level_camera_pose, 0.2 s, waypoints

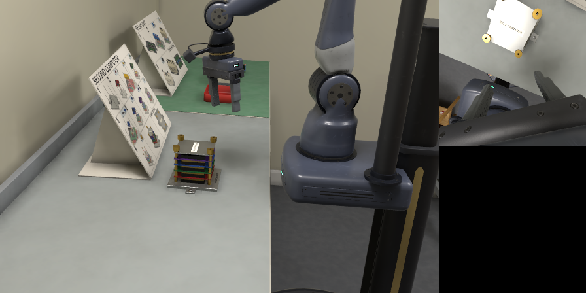R 32 407 1272, 12 99 -3, -60 10 79, 75. Base. Camera 605, 2 38 92, 100 -4 0
R508602568512599497440510579075 B500500500

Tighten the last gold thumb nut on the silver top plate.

R512597568513599497440510579080
